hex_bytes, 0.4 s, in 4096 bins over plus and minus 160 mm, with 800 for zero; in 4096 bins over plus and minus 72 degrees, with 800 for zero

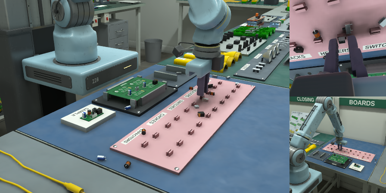R 157 292 762, 0 100 0, -54 0 -84, 16. Base. Camera 319, 0 38 92, 100 0 0

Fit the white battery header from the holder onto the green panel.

7FE8088277F4802801C89800800800
